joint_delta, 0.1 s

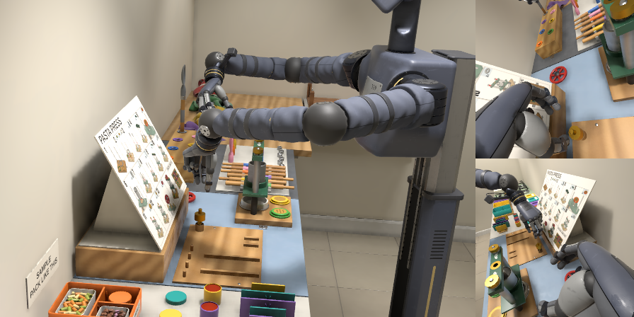R joints 64 65 -59 90 127 -70 -8, 502 -243 1056, -42 53 -73, 78 62 0, 62, tips 14 8 124, 24 85 125, 6 85 125, -10 40 66, -22 39 60. L joints 88 33 -100 82 113 -47 -39, 576 65 945, -1 0 -100, -22 97 0, 42, tips 16 -18 124, 24 -75 126, 6 -76 125, -10 -40 66, -22 -39 60. Torso joints 716. Base. Camera 717 1595 1521, -14 -94 -31, -99 13 6

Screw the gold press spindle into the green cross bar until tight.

R501501501501500499501500t500500500i500500500m500500500r500500500l500500500 L477498476498449561564499t500500500i500500500m500500500r500500500l501500499 B500500500
